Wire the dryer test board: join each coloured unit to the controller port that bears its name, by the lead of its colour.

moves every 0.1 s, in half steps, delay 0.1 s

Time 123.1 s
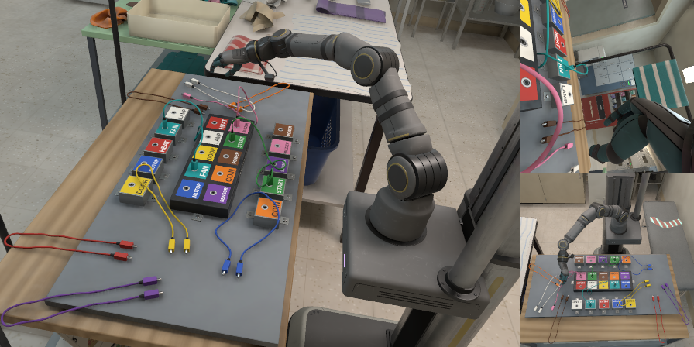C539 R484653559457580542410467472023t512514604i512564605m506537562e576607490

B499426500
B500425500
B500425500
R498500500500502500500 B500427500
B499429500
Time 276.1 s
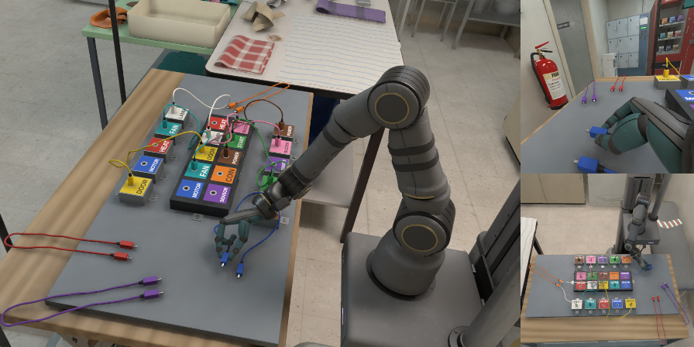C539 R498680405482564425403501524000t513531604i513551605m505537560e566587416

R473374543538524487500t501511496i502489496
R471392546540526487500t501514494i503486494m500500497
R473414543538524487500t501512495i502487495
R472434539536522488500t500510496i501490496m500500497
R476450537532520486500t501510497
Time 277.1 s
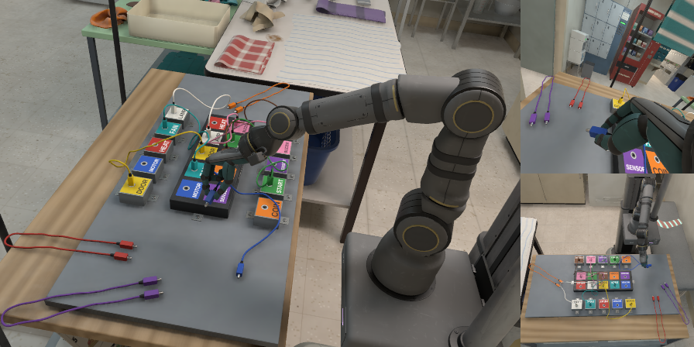C539 R489653420482593468414501550001t513531604i514551605m506538553e590580402

R479498530526518483500
R477498532527520481500
R474498537531522478500
R469498546536526473500
R461498556543532466500
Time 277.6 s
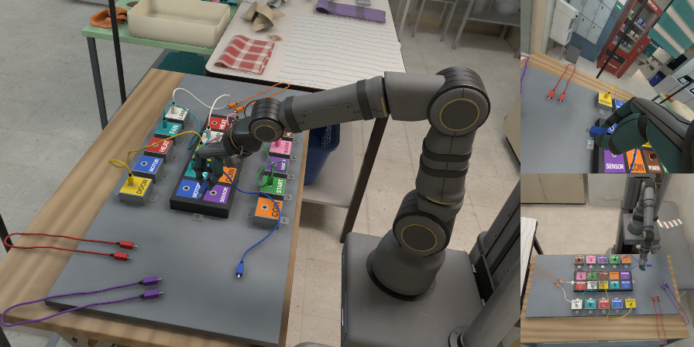C539 R484652427492599487421501561001t513531604i514551605m506538553e584581404

R456498563548536459500t502513495i502487495
R451500566549538455500t502515494i502484494
R451500567546538451500t502518493i502482493
R451502567544538450500t502520491i503480491
R454504565540536448500t503522490i505478490
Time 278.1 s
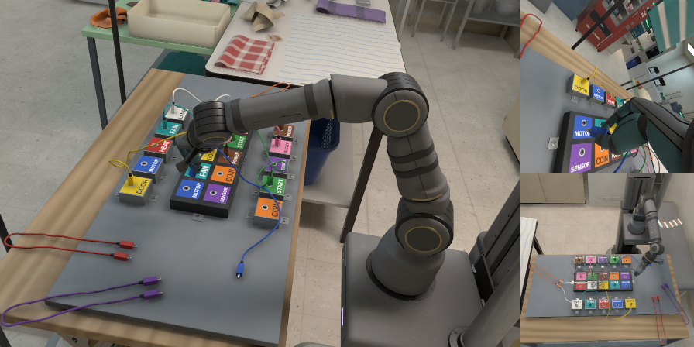C539 R476652440522596516438501579001t513531604i513551605m506538552e564587410

R459510558534532451500t503523489i505477489
R466520551527528457500
R471538544522524462500
R481560532515518471500
R489582518509512482500
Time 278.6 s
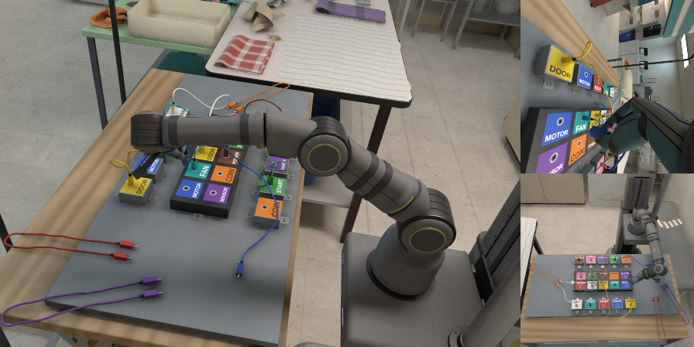C539 R470656451555579527456500590000t514532604i513551605m506538552e538612410

R497586507t502520491i504479491
R500576502t501512495i502486495
R500552502t501509497i502490497
R500530502
hold
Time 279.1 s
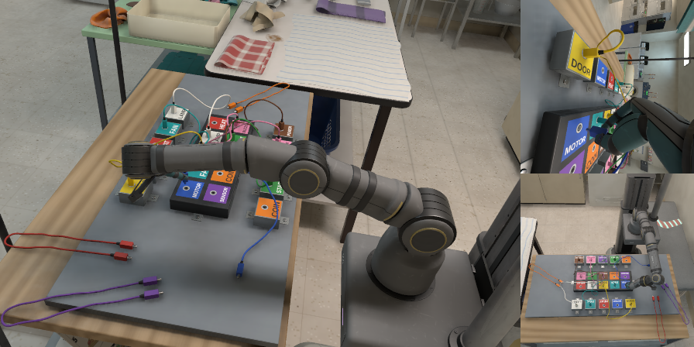C539 R469670453560575527460500591001t513531604i513551605m506538552e531625410

hold
hold
hold
R502502502506500499500
R502508502510500498500
R502510500510498498500
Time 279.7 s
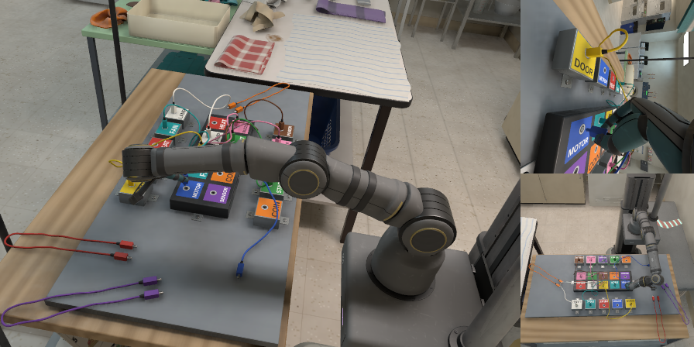C539 R469671453560575528460498591001t513531604i514551605m506538552e531625410

R502510500
R502508500
R502508502
R500510502
R500510502
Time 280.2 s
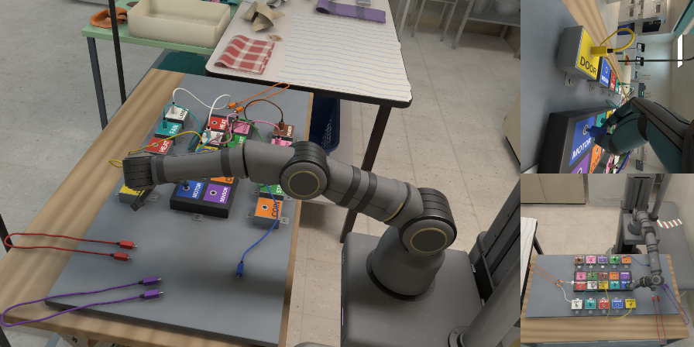C539 R469673453560573531459496591001t513531604i514551605m506538552e531625409

hold
Rt502511496i502488496
Rt502514495i502485495
Rt503517493i502483493
Rt503519492i503481491
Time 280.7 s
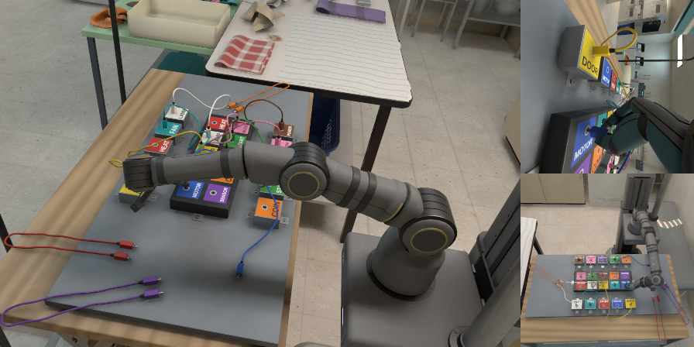C539 R469674453560573531459495591001t513531604i513551605m506538552e531626409

Rt504521490i504479490
R500506500t505527486i505474486
R502510498t505527486i504473485
R503514495i505472485
R503518495500496498500
